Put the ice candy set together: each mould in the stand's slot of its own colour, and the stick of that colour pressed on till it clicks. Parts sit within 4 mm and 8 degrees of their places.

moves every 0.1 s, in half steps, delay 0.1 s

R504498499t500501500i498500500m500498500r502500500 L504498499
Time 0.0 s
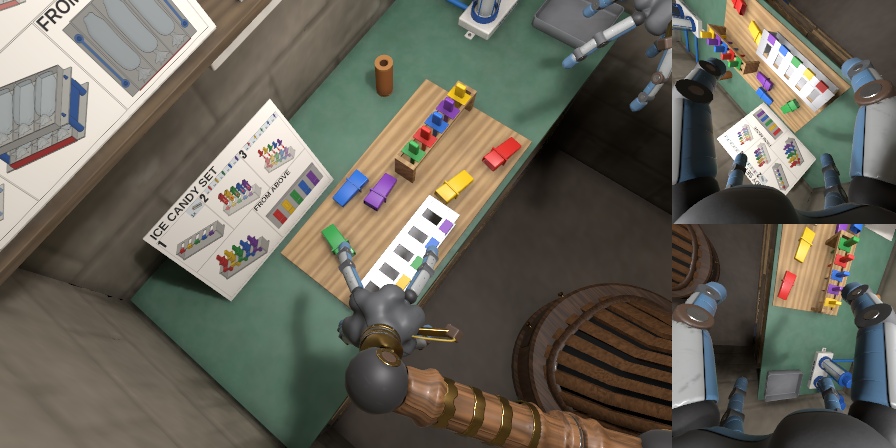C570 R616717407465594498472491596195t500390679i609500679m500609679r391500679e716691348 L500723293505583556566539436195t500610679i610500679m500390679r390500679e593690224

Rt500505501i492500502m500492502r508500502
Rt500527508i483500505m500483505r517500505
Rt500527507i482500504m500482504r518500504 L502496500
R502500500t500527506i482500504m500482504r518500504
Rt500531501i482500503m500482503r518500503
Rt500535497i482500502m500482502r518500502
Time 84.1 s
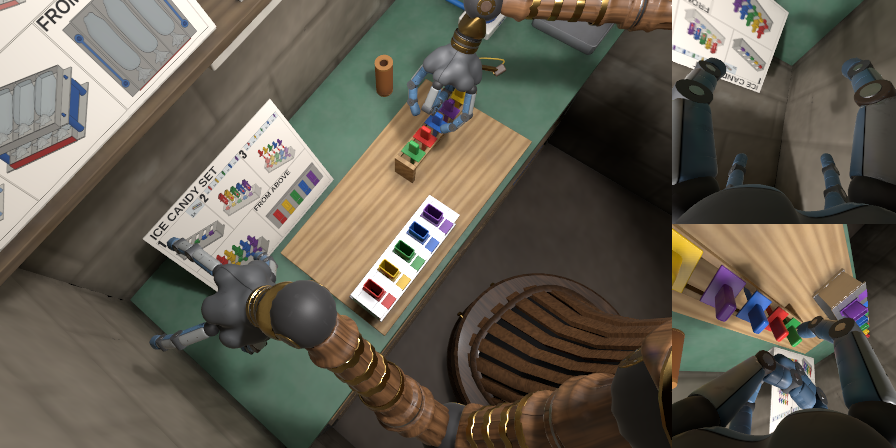C570 R529761402467585459447447434000t500534615i540500679m500492639r461500679e654697409 L427697288432571520541559431195t500610679i610500679m500390679r390500679e527727231

R496534491
R497530493
R499520494
R501512496t500499506
Rt500499505
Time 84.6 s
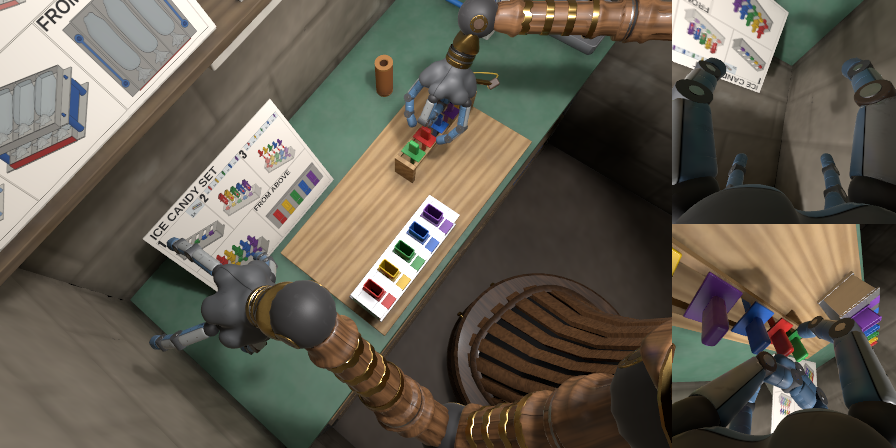C570 R527769400467585459447447434000t500535615i540500679m500493639r461500679e653699407 L427697288432571520541559431195t500610679i610500679m500390679r390500679e527727231

hold
Rt500499506
hold
Rt500500507i493500501r507500501
hold
Ri493500501r507500501
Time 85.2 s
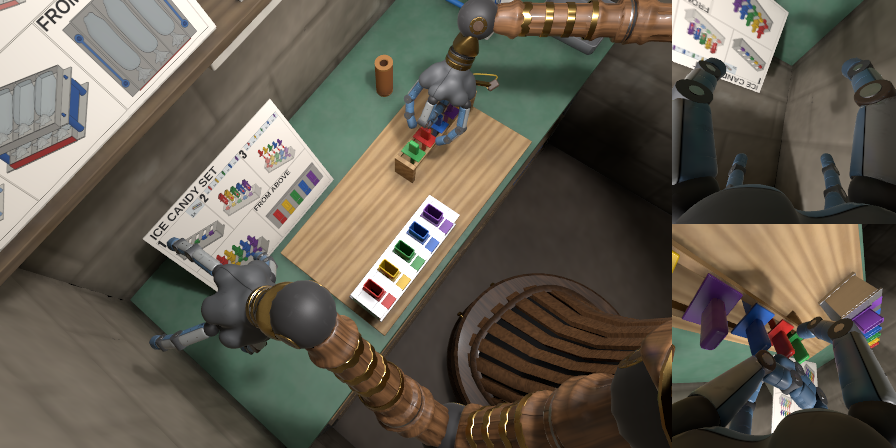C570 R527770400467585459447447434000t500535615i535500680m500493639r465500680e653699407 L427697288432571520541559431195t500610679i610500679m500390679r390500679e527727231

Rt500499507i493500501r507500501
Rt500499505i493500500r507500500
Ri493500500m500493489r507500500
Ri492500499r509500498
Rt500499506i491500499r509500498
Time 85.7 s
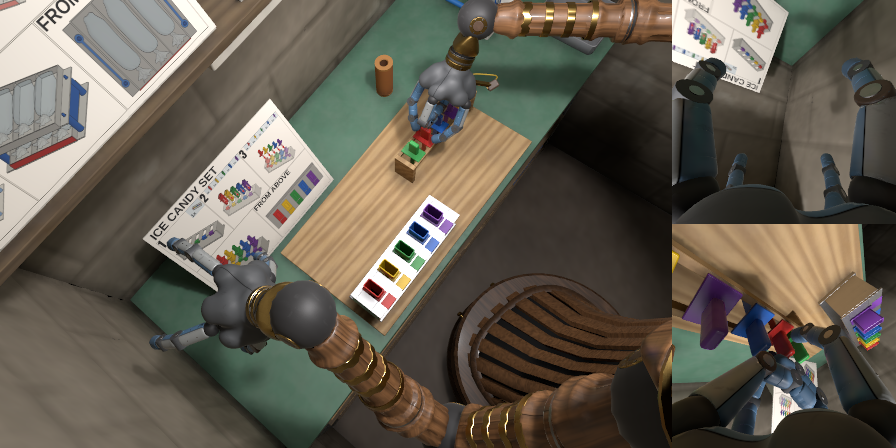C570 R527770400467585459447447434000t500535615i527500681m500493639r474500681e653699407 L427697288432571520541559431195t500610679i610500679m500390679r390500679e527727231

Ri492500498r508500498
Rt500499507m500493490
Ri491500497r507499498
Ri488500496r510499497
Ri488500495r511499496
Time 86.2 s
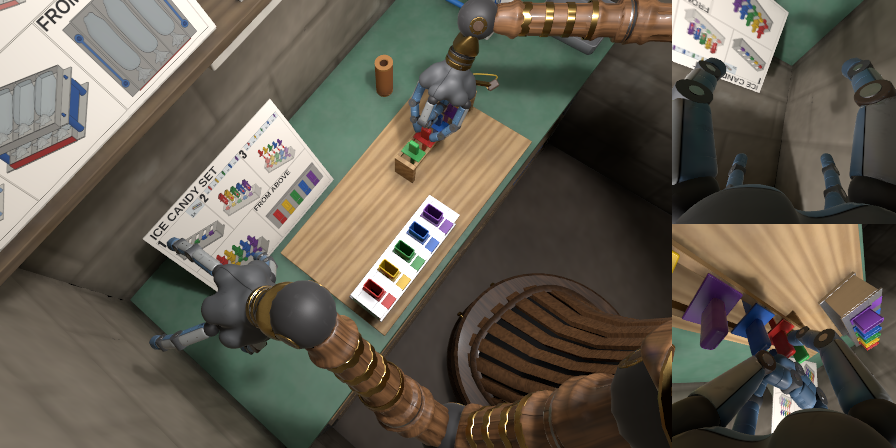C570 R527769400467585459447447434000t500535615i520500681m500493639r480500681e653699407 L427697288432571520541559431195t500610679i610500679m500390679r390500679e527727231

R502496500t500499505i485500493r513499494
R502478498i485500492r515499492
R502454498r515499492
R502430500e504476521
R503414497e503468525
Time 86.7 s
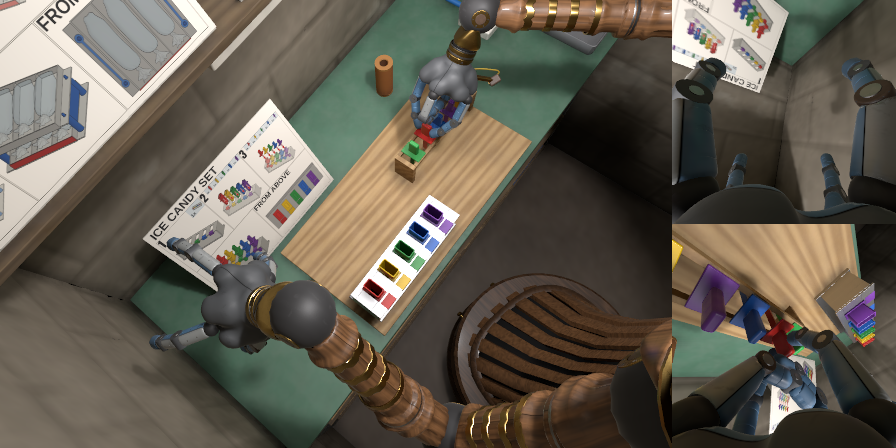C570 R527760400466585459447447434000t500534615i520500681m500492639r480499681e654697409 L427698288432571520541559431195t500610679i610500679m500390679r390500679e527727231

R499406485500500500500e499468524
R492404472e491470523
R484412452e480476518
R477424434e471480510
R474440419e464486505
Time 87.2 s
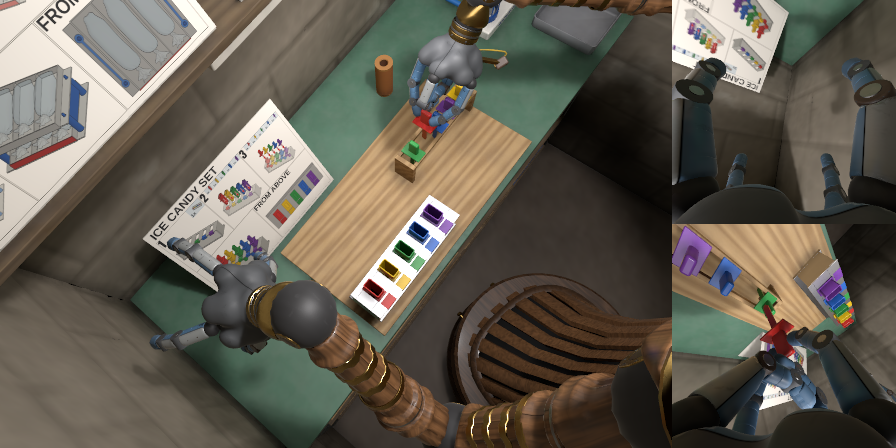C570 R525738393466585460446447434000t500534615i520500681m500492639r480499681e653690414 L427697288432571520541559431195t500610679i610500679m500390679r390500679e527727231

R470452410e459492499
R469464405e454498494
R469470405e451500490
R468478403e448502487
R468484401e444502484
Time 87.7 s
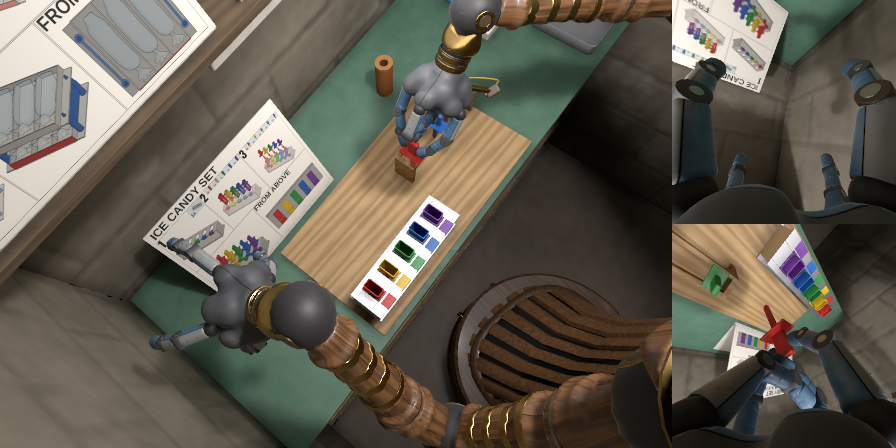C570 R516727368467585459446448434000t500534615i520500681m499492639r480499681e641688414 L427697288432571520541559431195t500610679i610500679m500390679r390500679e527727231

R468490401e443504480
R468494401e442504475
R468500399e442506473
R470504402e441506469
R470508402e442508465
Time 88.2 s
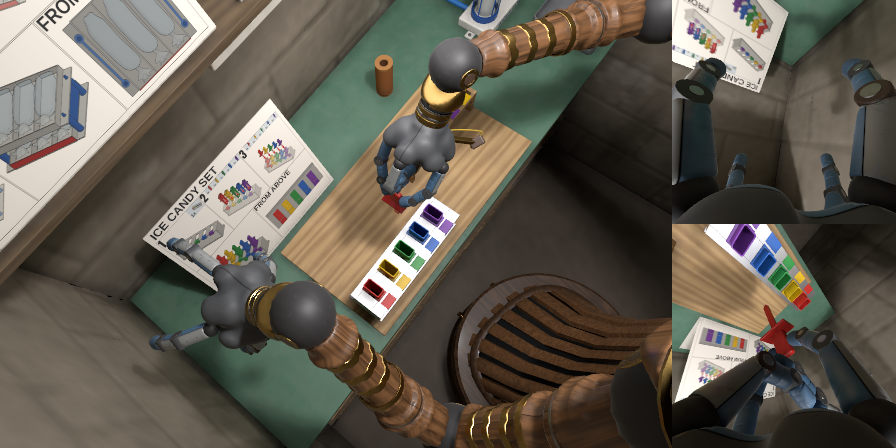C570 R506726340467585459446448434000t500534615i520500681m499492639r480499681e625689408 L427698288432571520541559431195t500610679i610500679m500390679r390500679e527727231

R470512402e440508463
R470518403e441508459
R471524408e446510456
R475532417e454512455
R478538432e466514460
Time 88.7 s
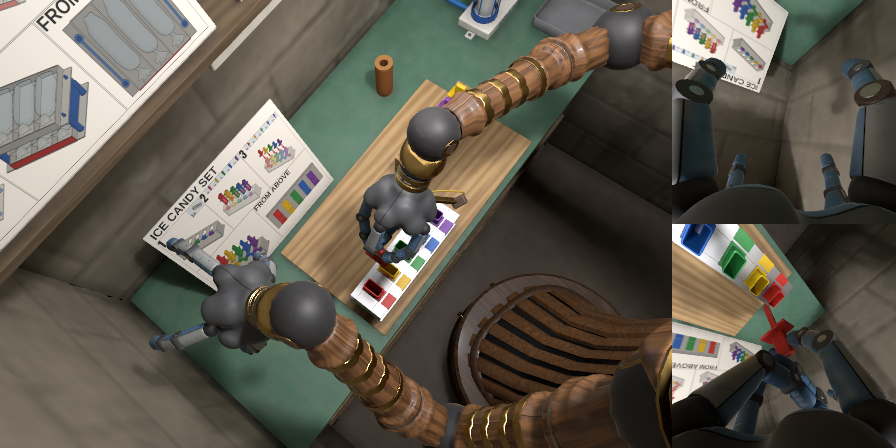C570 R496733311467585459446448434000t500534614i520500681m499492639r480499681e606691395 L427698287432571520541559431195t500610679i610500679m500390679r390500679e527727231

R487538456
R495534476
R502520492
hold
hold
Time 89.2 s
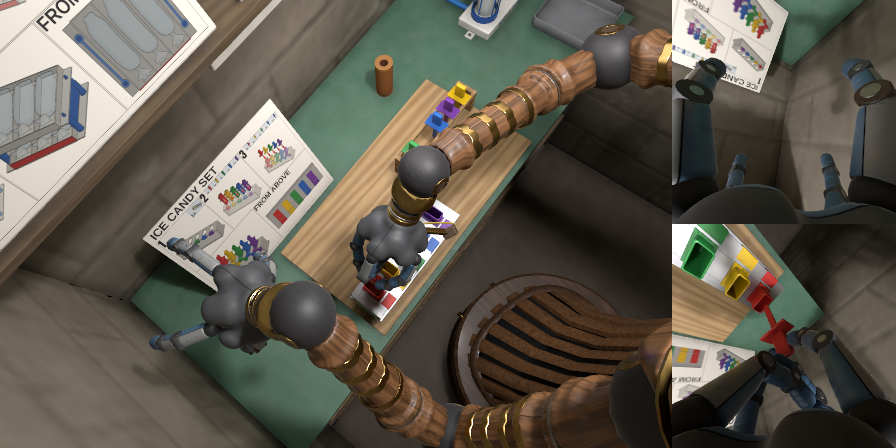C570 R493740305467585459447447434000t500534615i520500681m499492639r480499681e604694390 L427697288432571520541559431195t500610679i610500679m500390679r390500679e527727231

hold
R500506498503498505500
R500516498505496505500
R502530498
R504542501
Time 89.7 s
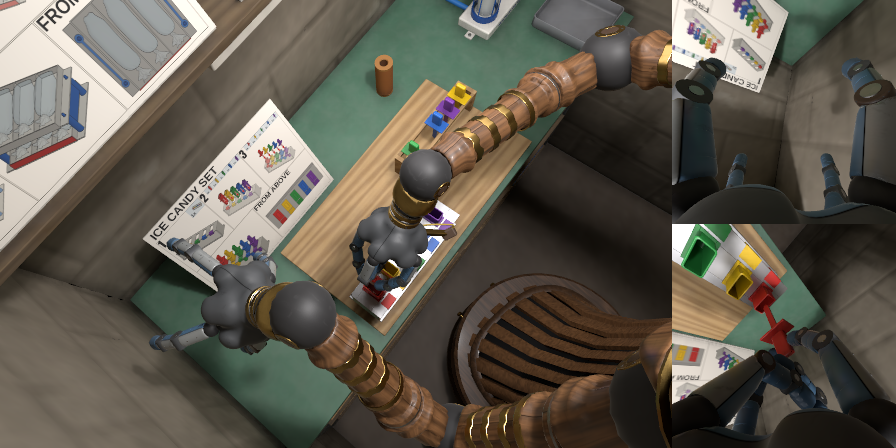C570 R493744304466585460449448432000t500534614i520500681m499492639r480499681e604695389 L427698287432571520541559431195t500610679i610500679m500390679r390500679e527727231

R504548501500500502500
R504550501e510514490
R504544499
R504536501
R504528499
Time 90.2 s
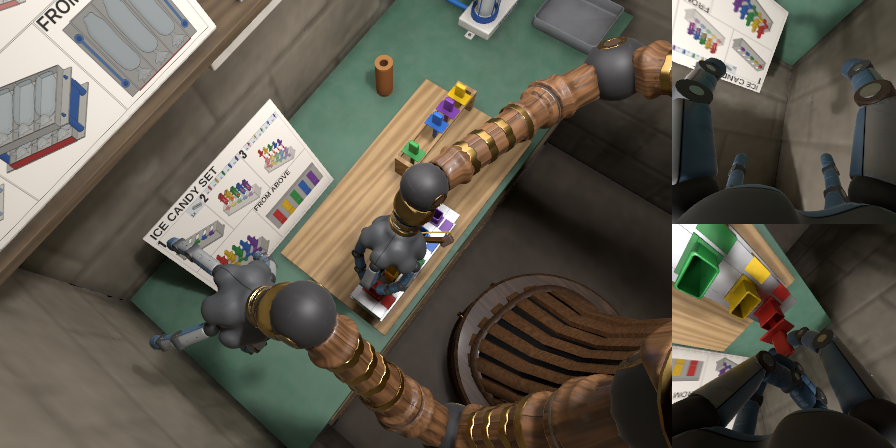C570 R493756305465585460449447432000t500534615i520500681m499492639r480499681e607699387 L427698288432571520541559431195t500610679i610500679m500390679r390500679e527727231

R504520501
R504516501
R504514501
R502514498
R502520498t500500508i496499498m501493490r504500498
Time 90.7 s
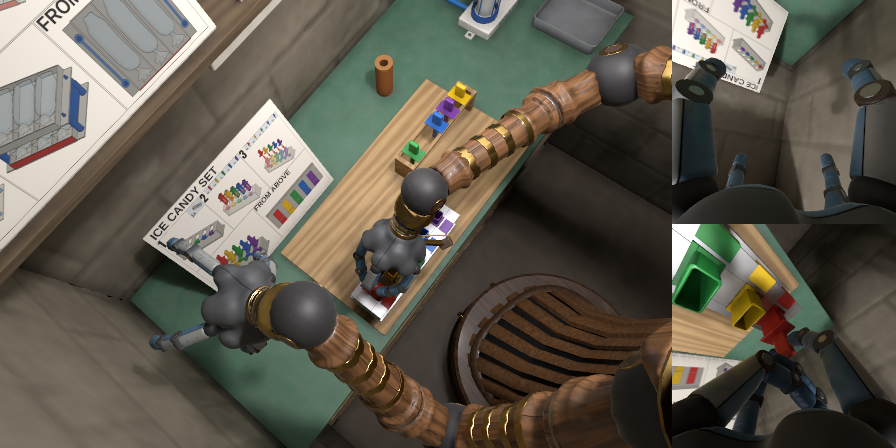C570 R493761305465585460449447432000t500534614i520502680m499492639r480501680e608701385 L427697288432571520541559431195t500610679i610500679m500390679r390500679e527727231

R502524498t500500506i494496497r506498497
R502524498t500499505i492494495r508497495
R502520498t500499505i490492494m500493488r511496494
R504526499t500499506i487492493r513495493
R504526499t500500507i486491493r514495493
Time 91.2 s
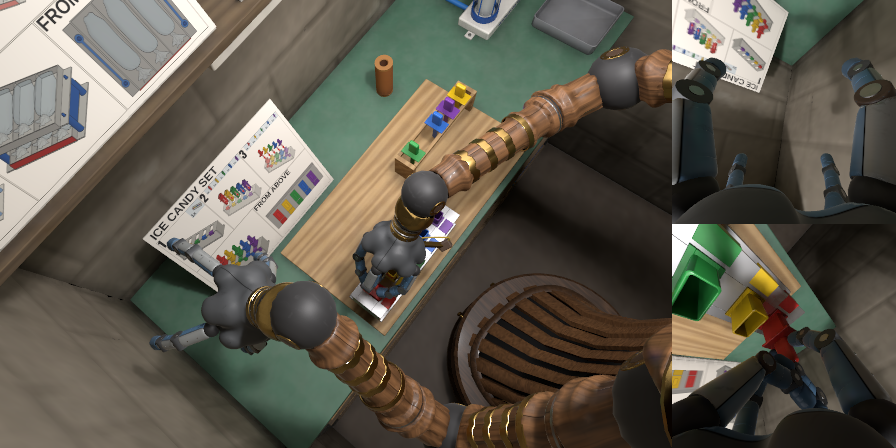C570 R493764305464584460450446432000t500535614i520501679m500492638r480500680e609703384 L427697287432571520541559431195t500610679i610500679m500390679r390500679e527727231

hold
R504516499
R504506499
R504498499
R504492499t500499506i496501499r504500499
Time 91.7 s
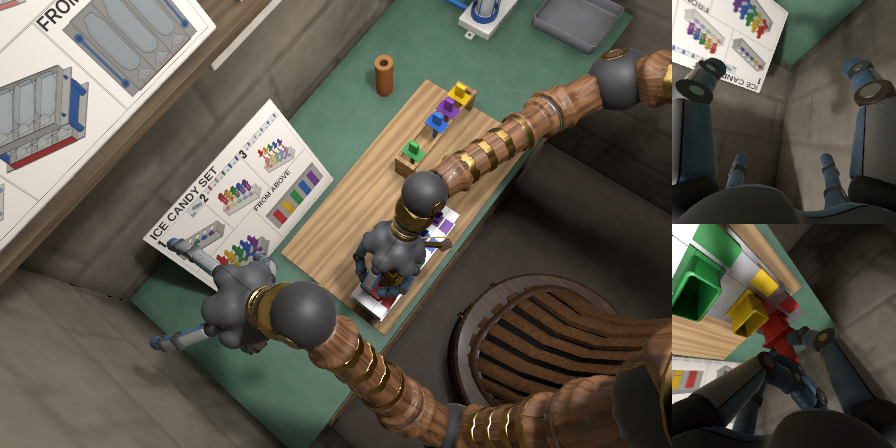C570 R493764305464584460450446432000t500535614i520499680m500493638r480500680e609703384 L427698288432571520541559431195t500610679i610500679m500390679r390500679e527727231

R504492499i493504499r506501499
Ri490508497r509503497e491492504
Ri488508495r512503495
Rt500499507i485505492r515502493
Ri486501493r516500492
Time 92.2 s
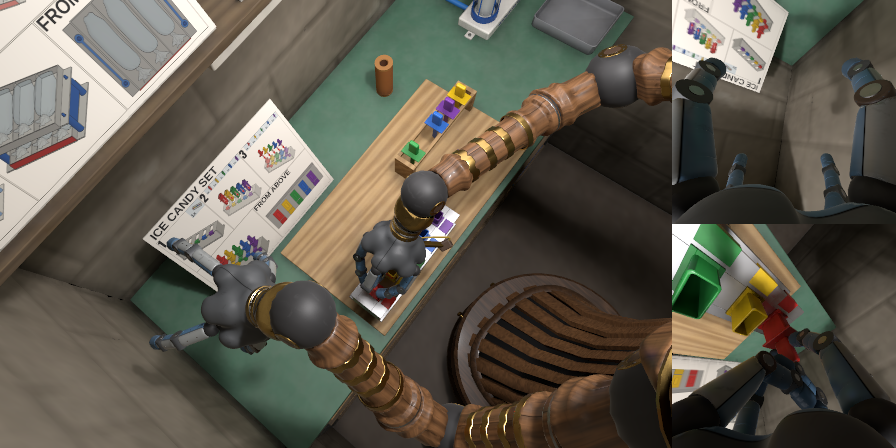C570 R493763305465585460449447432000t500535614i520504681m499493638r480503681e608702385 L427697288432571520541559431195t500610679i610500679m500390679r390500679e527727231

Ri497499498r505499497
Ri507500500r493500500
Ri507501500
Rt500499506i507502500r493501500
Rt500499505i504499500r495500500
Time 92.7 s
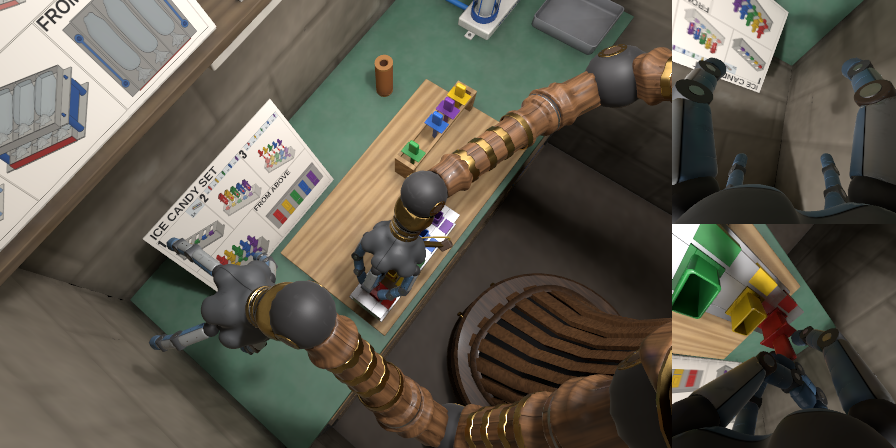C570 R493763305465585460449447432000t500535615i526504681m499493639r475503681e608702385 L427697288432571520541559431195t500610679i610500679m500390679r390500679e527727231

Ri502497499r497498499
Rt500499506
Rt500499507i501497499r499498499
Ri501498499
hold
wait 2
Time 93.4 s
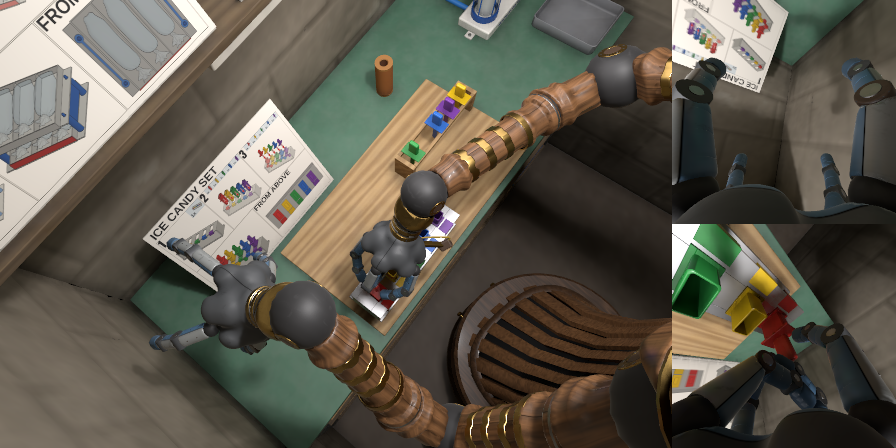C570 R493763305465585460449447432000t500535614i529500679m499492638r471500679e608702385 L427698288432571520541559431195t500610679i610500679m500390679r390500679e527727231

R507478504t500499506
R512456511t500499505
R519440527
R526438542t500499506
R536450563498500500500t500500507e537484545
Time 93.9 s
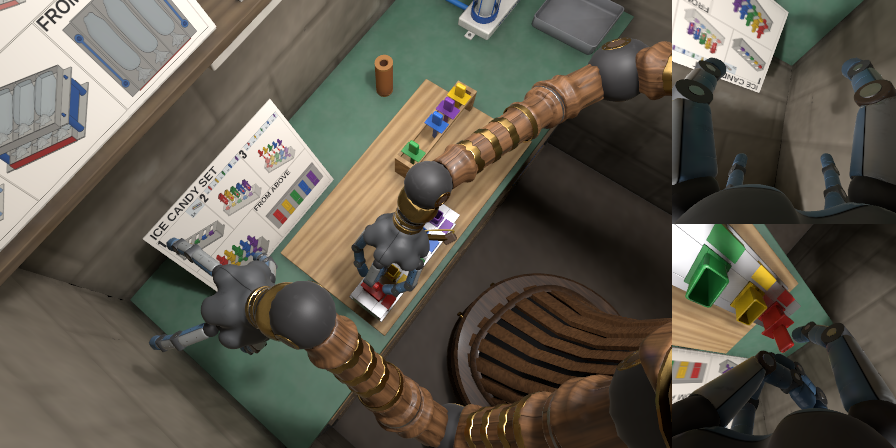C570 R496753309465585460449447432000t500535614i529500679m499492639r471500679e612700390 L427698288432571520541559431195t500610679i610500679m500390679r390500679e527727231

R542464581496500499500e555488549
R546476592e564494544
R548484592498500500500e567496541
R548488592498500502500e568494537
R546490592t500499506
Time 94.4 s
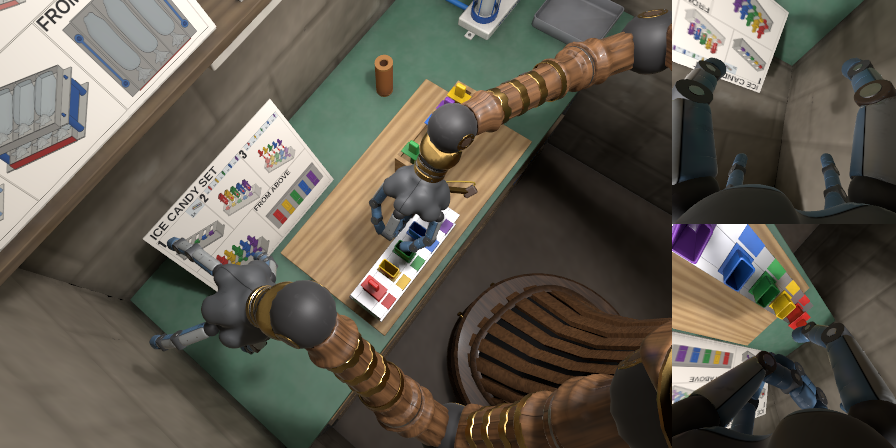C570 R506746329464584459449445433000t500535615i529500679m499493639r471500679e626698400 L427698288432571520541559431195t500610679i610500679m500390679r390500679e527727231

R545494594498500500500t500499505
R548496592496500499500
R548498592t500499506
R547498594t500499507e556486524
R545500594498500500500e552484523
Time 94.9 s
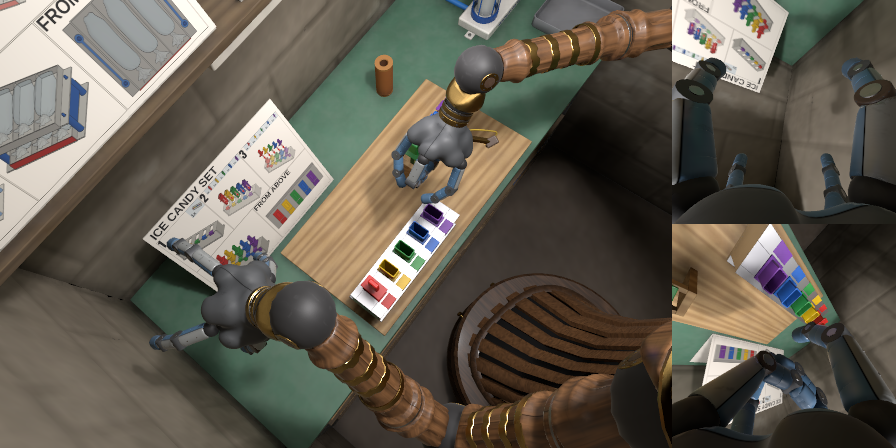C570 R519744357463582457450443435000t500535614i529500679m499492639r471500679e649697408 L427697288432571520541559431195t500610679i610500679m500390679r390500679e527727231

R545502594e550486517
R546502592498500500500e547488512
R545502594498500500500e543488511
R545504594498500500500t500499506e539488510
R545508594498500500500t500499505e535488509
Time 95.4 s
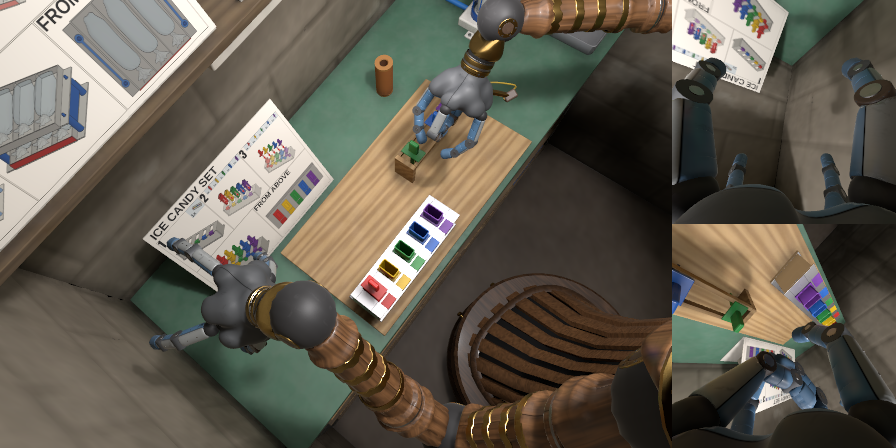C570 R531745383462581455450442436000t500535615i529500679m499493639r471500679e663694412 L427697288432571520541559431195t500610679i610500679m500390679r390500679e527727231

R546510592498500500500e531488509
R544510591t500499506e525488507
R544510591498500500500t500500507e521486509
R544514591e515486507
R542518591500500502500e510488508
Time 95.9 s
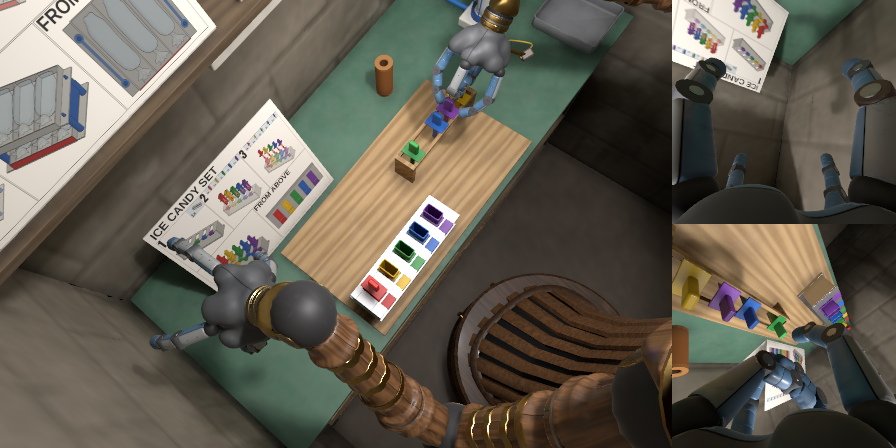C570 R542747407462580454450440438000t500535614i529500679m499492639r471500679e670691413 L427697288432571520541559431195t500610679i610500679m500390679r390500679e527727231

R542522589500500502500e504488509
R538528580498502500500e496490507
R531532566t500499506
R519534543500500500500t500499505
R508532520
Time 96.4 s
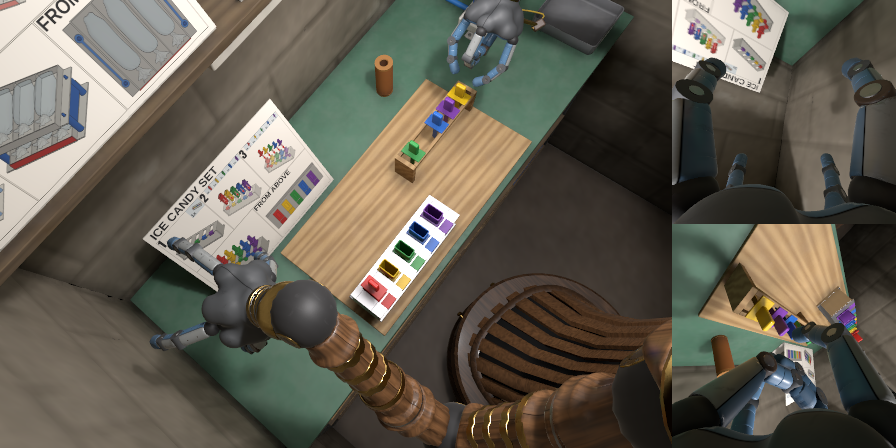C570 R553755431461579452450438439000t500535615i529500679m499493639r471500679e671689414 L427697288432571520541559431195t500610679i610500679m500390679r390500679e527727231

R503518505t500499506
R502504500t500499507
hold
hold
R499510494
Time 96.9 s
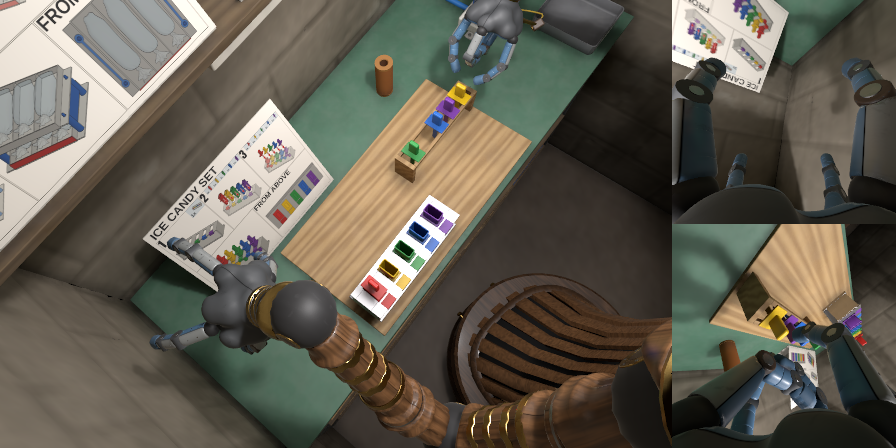C570 R553759433461579452450438439000t500535614i529500679m499492638r471500679e670690414 L427697288432571520541559431195t500610679i610500679m500390679r390500679e527727231

R496520489
R493530486t500499506
R492534488t500499505
R493534486e485508495
R496530489t500499506
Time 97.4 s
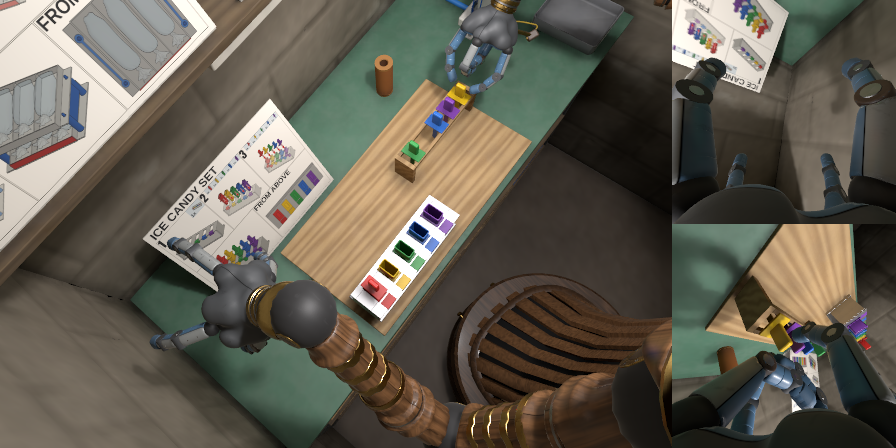C570 R551766430461579452450438439000t500535614i529500679m499492639r471500679e668693412 L427697288432571520541559431195t500610679i610500679m500390679r390500679e527727231

R497520493t500500507
R499510496
hold
R502500498
hold
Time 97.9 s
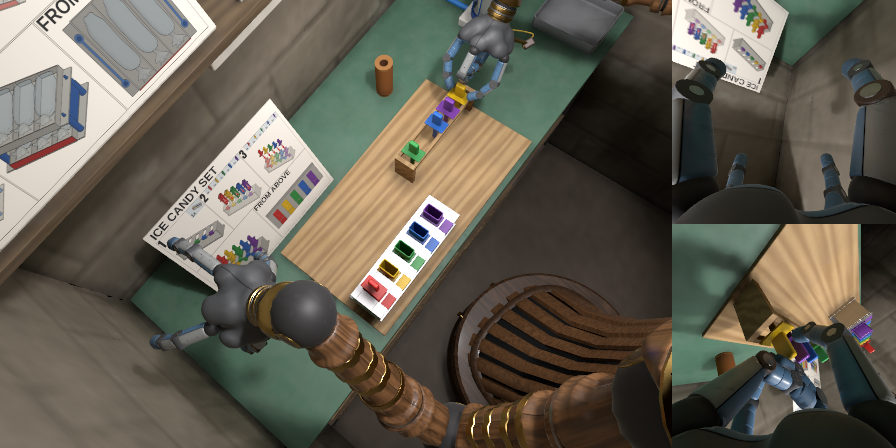C570 R551771429461579452450438439000t500535615i529500679m499493639r471500679e667694411 L427697288432571520541559431195t500610679i610500679m500390679r390500679e527727231

Rt500499506
Rt500499505i493500500r507500500
hold
Rt500499506i493500500r507500500
Rt500499507i492500499r508500499
hold
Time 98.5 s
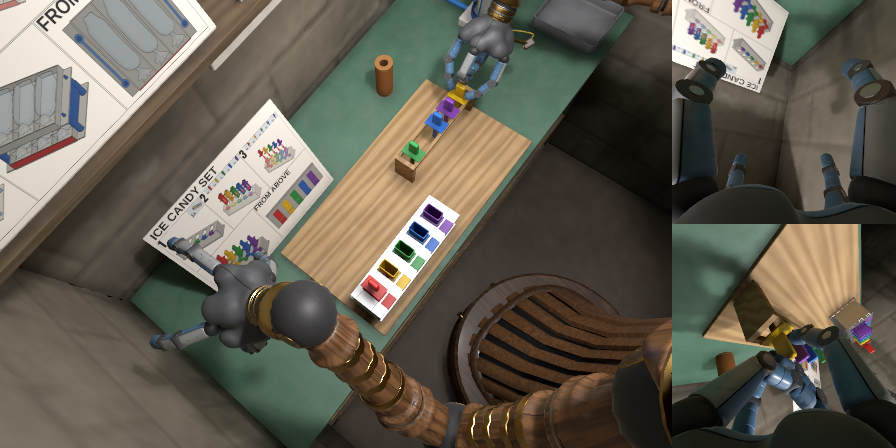C570 R551771429461579452450439439000t500535614i523500680m499493639r478500679e667694411 L427697288432571520541559431195t500610679i610500679m500390679r390500679e527727231

Ri494500499r506499499
Ri491500498r509499498
Ri490500497r510499497
Rt500499506i488500495r512498496
Rt500499505i485499492r514498493
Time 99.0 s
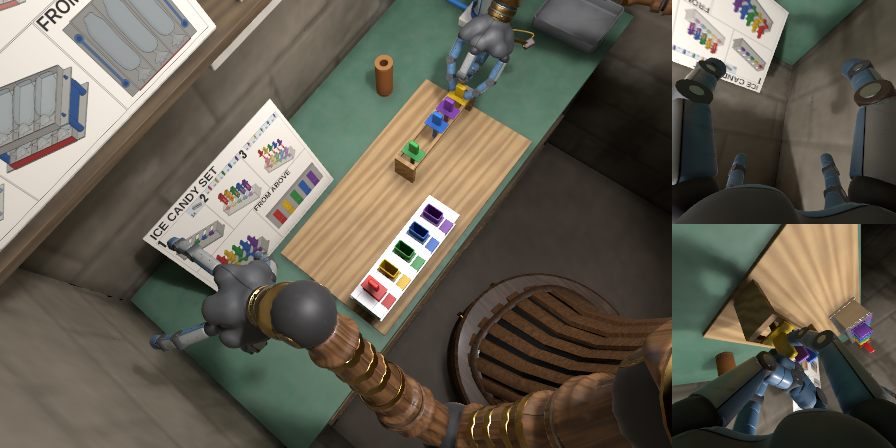C570 R551770429461579452450438439000t500535615i520501681m499493639r480500681e667694411 L427697288432571520541559431195t500610679i610500679m500390679r390500679e527727231

hold
hold
hold
R502476498
R502450498
R500426500e512474519
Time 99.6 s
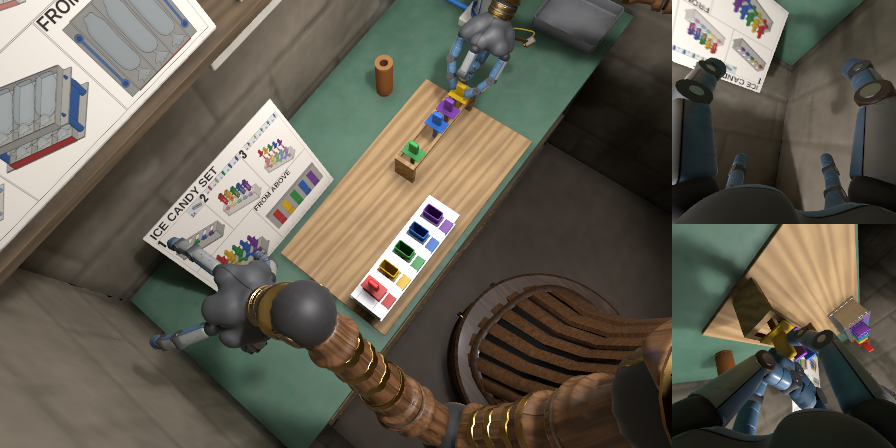C570 R551766429461579452450439439000t500535614i520499681m499492638r480499681e668693412 L427697288432571520541559431195t500610679i610500679m500390679r390500679e527727231

R500412498e511468523
R499402487500500500500e511468523
R492398478e508468520
R484404460e500472518
R477412444e493478515
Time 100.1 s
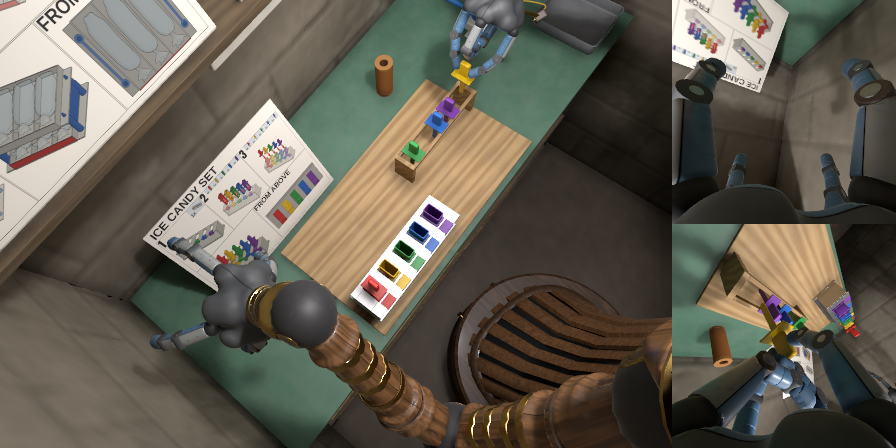C570 R549742426461579453450439439000t500535614i520499681m499492639r480498681e673686417 L427697288432571520541559431195t500610679i610500679m500390679r390500679e527727231

R470426428e488486510
R467440417e480492506
R464454410e475500503
R463462406e469502502
R460472401e463504500
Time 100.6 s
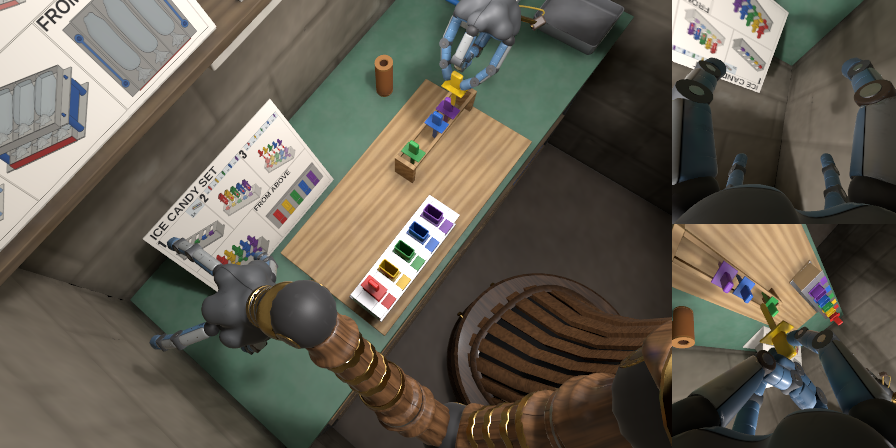C570 R540725405461580453450439438000t500535614i520499681m499492639r480498681e670683419 L427697288432571520541559431195t500610679i610500679m500390679r390500679e527727231

R460480401e460506497
R460486401e456510495
R462492402e452510494
R462496400e449512491
R460500399e445514488
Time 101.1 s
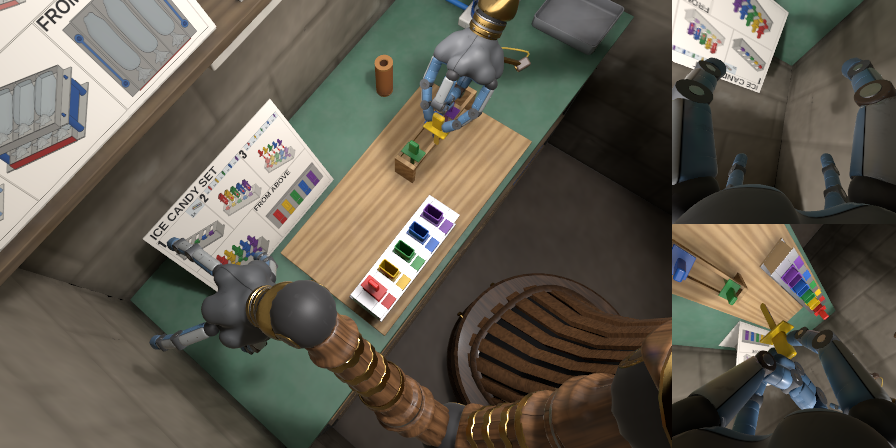C570 R528721378462579453450439439000t500535614i520499681m499492639r480498681e659684419 L427697288432571520541559431195t500610679i610500679m500390679r390500679e527727231

R460506401e444514486
R462508402e442514484
R464512402e439516479
R462516402e438518474
R462520402e437518470
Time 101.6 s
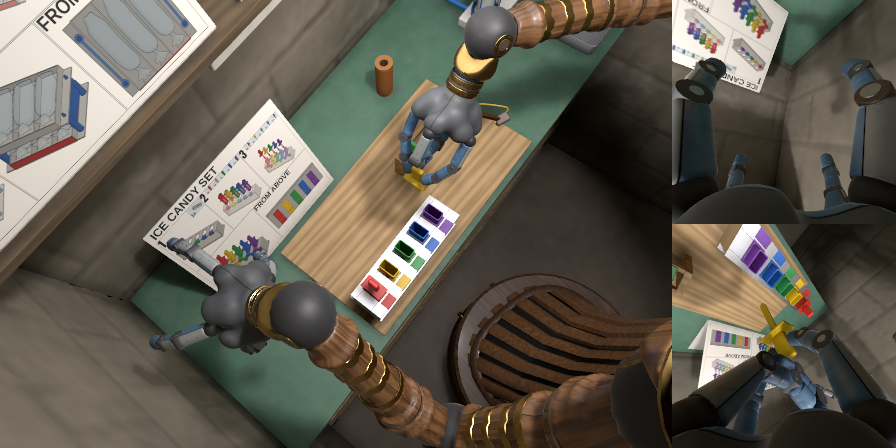C570 R517724350462579453450439439000t500534614i520499681m499492639r480498681e643688415 L427698288432571520541559431195t500610679i610500679m500390679r390500679e527727231

R463524404e439516469
R465530407
R466534411
R468538420
R475542435
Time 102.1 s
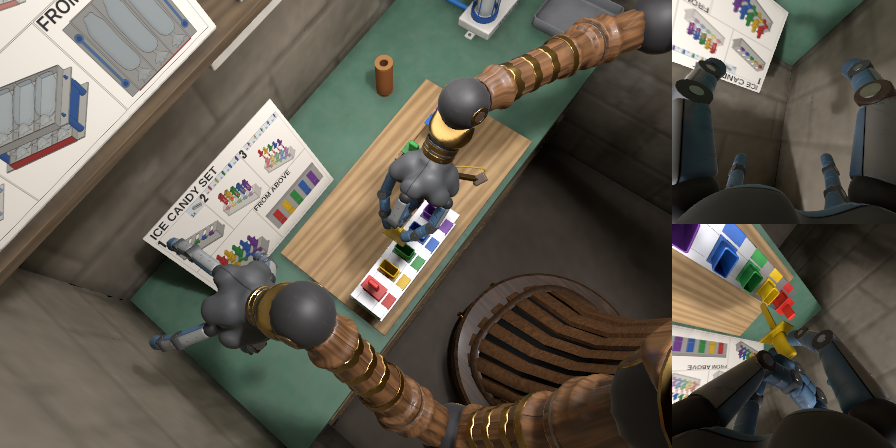C570 R506732324462579453450439439000t500535614i520499681m499492639r480498681e626692405 L427698288432571520541559431195t500610679i610500679m500390679r390500679e527727231

R485542456
R493536476e489512483
R500520492
hold
hold
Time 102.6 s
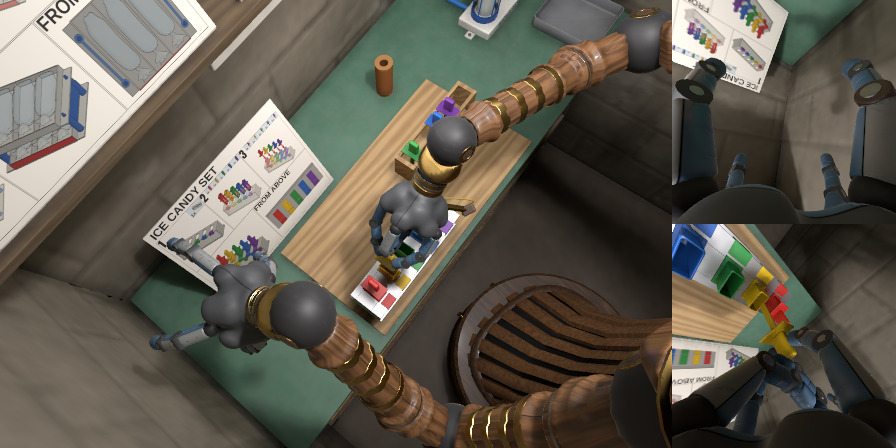C570 R502741316461579453450439439000t500535614i520499681m499492639r480498681e620697399 L427697288432571520541559431195t500610679i610500679m500390679r390500679e527727231

hold
R504506499501498504500
R506516501500496508500
R506530501
R504542501
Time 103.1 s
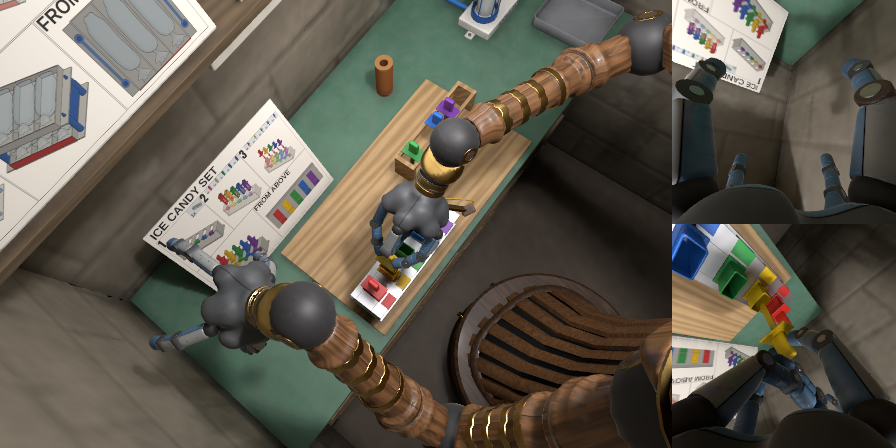C570 R502744316459578452453437438000t500535614i520499681m499492638r480498681e622698398 L427698287432571520541559431195t500610679i610500679m500390679r390500679e527727231

R502550498
R502550500
R504544499
R504536501
R504526501e501504496
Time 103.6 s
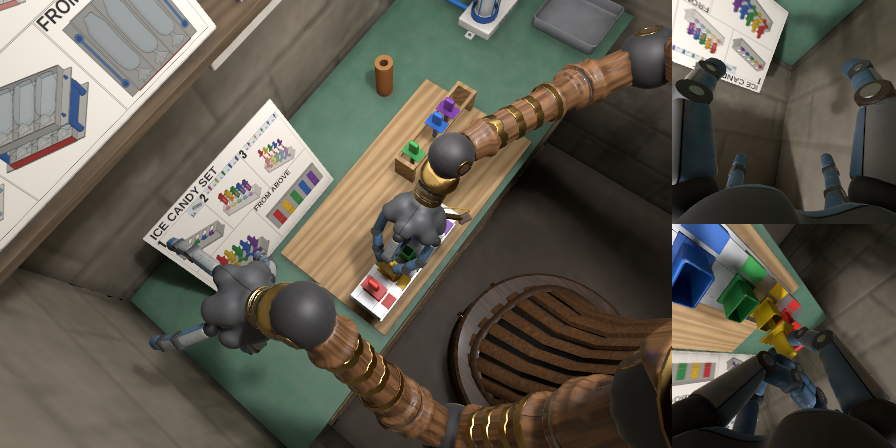C570 R502758316459578452453437438000t500535614i520499681m499492639r480498681e626704394 L427698288432571520541559431195t500610679i610500679m500390679r390500679e527727231

R504520501e498500500
R502516498
R502514498
R502514498502500500500
R504518499
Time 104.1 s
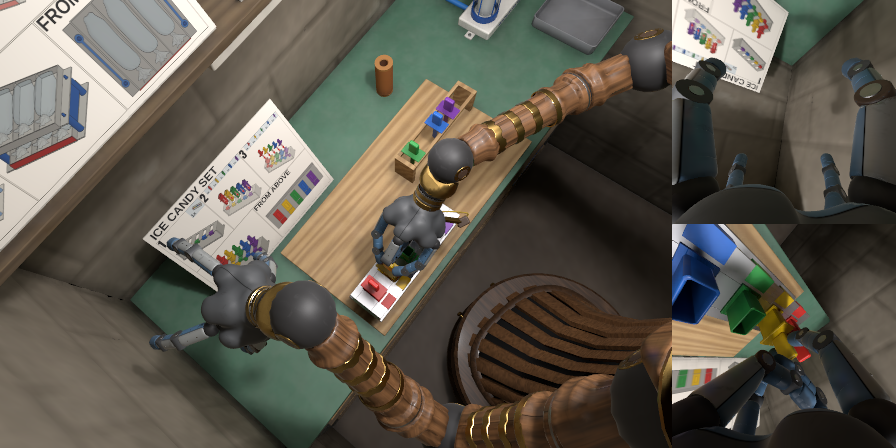C570 R502762316459578452454437438000t500535614i520502680m499492638r480501681e626705393 L427697288432571520541559431195t500610679i610500679m500390679r390500679e527727231

R502522498t500500508i495497497r504498497
R500526498t500499506i494493496r505497496
R502524498i492490495r507496495
R502524498i489489494r510495495
Ri487489494r513492494
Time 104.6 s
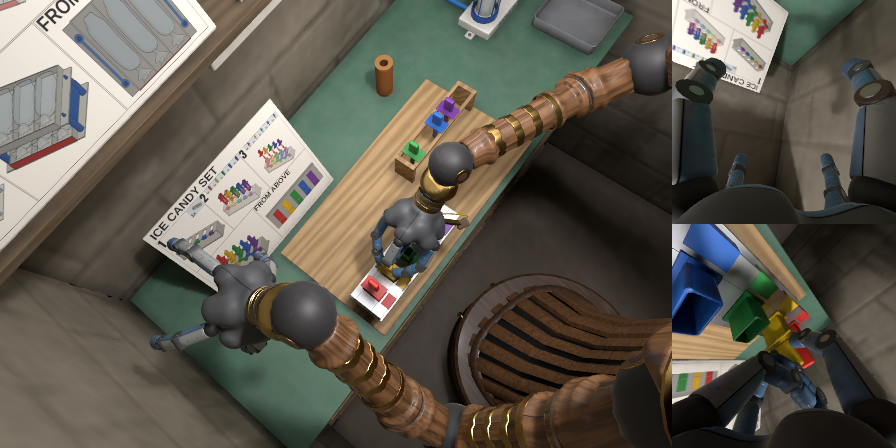C570 R502765316458577452454437438000t500535614i520504679m499492639r479503679e627706392 L427697288432571520541559431195t500610679i610500679m500390679r390500679e527727231

Rt500500507i489489495r512489495
R500512498
R502502498
R502496498
R502492498
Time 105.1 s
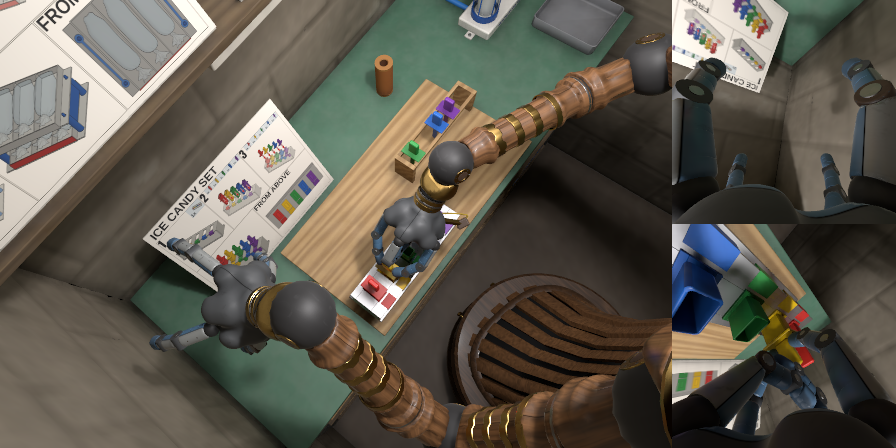C570 R502764316459577452454436438000t500535614i520500680m499492638r480498680e627706392 L427698287432571520541559431195t500610679i610500679m500390679r390500679e527727231

R504494499t500499506i495500499r506502498
Ri492503498r508507497
Ri490507497r511511495
Ri488507495r514511493
Rt500499507i486504493r515507492
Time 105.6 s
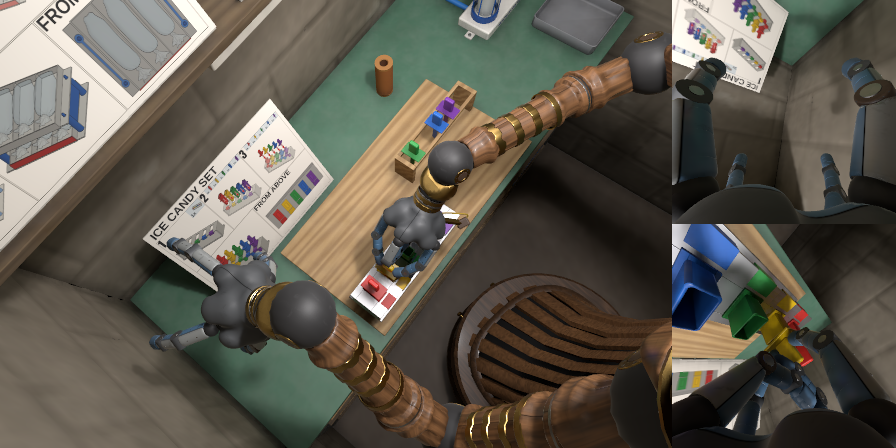C570 R502764316459578452453437437000t500535614i521504681m499492639r480506680e626705393 L427697288432571520541559431195t500610679i610500679m500390679r390500679e527727231

Ri485500493r516499492
hold
R502496500
hold
R502494498
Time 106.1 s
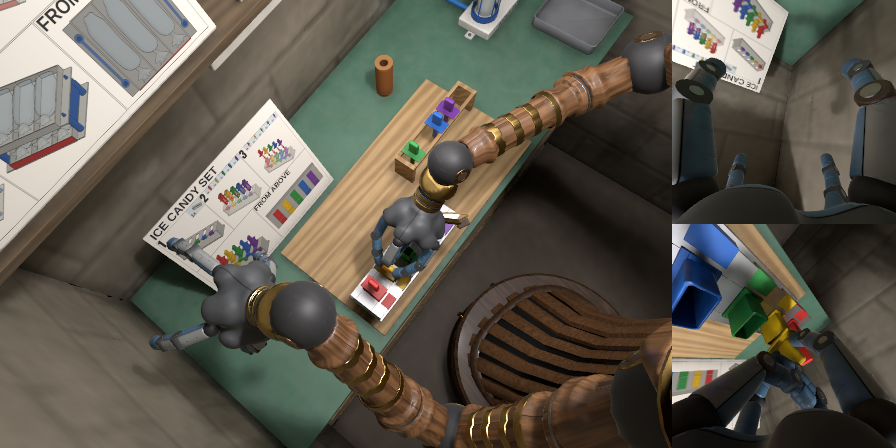C570 R502763316459578453453438437000t500535614i521503681m499493639r481506680e626705393 L427697288432571520541559431195t500610679i610500679m500390679r390500679e527727231

R504492499
R504492501
hold
hold
hold
R502488498
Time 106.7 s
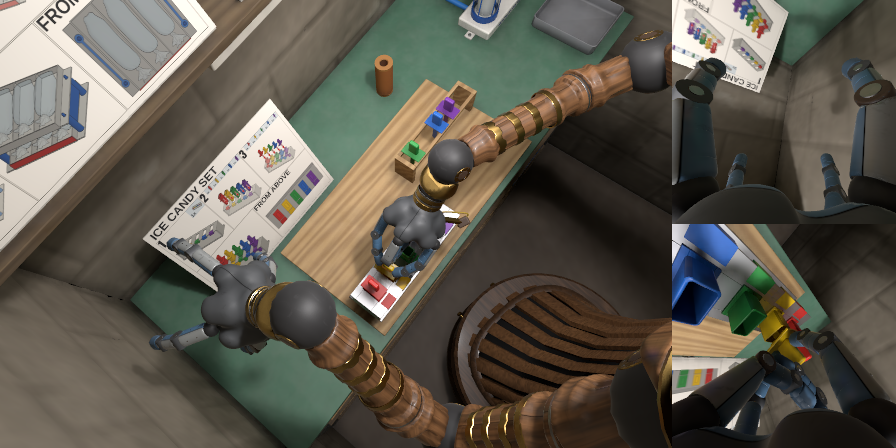C570 R502762316459578453453438437000t500535614i521503681m499492639r481506680e626705393 L427697288432571520541559431195t500610679i610500679m500390679r390500679e527727231

R502476498
R504464499
R504460499498500502500
R502466500e493486513
R502474498
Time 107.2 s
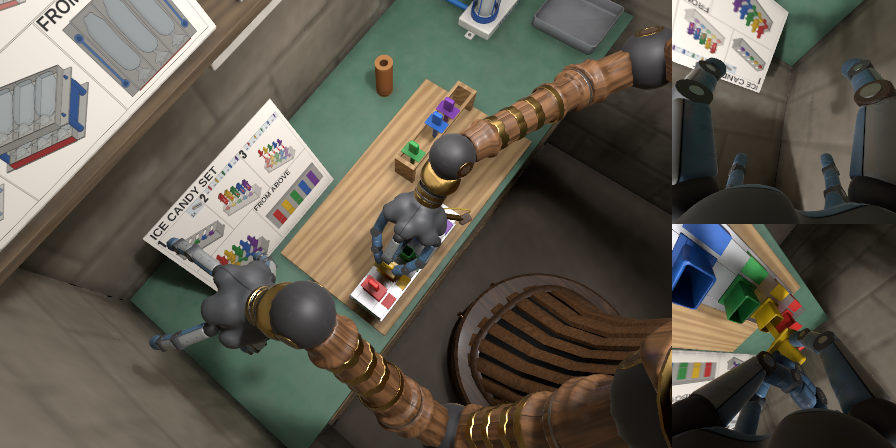C570 R502755316459577452453437438000t500535615i521503681m499493639r481506680e625703395 L427698288432571520541559431195t500610679i610500679m500390679r390500679e527727231

R502486498
hold
R504498501
hold
hold
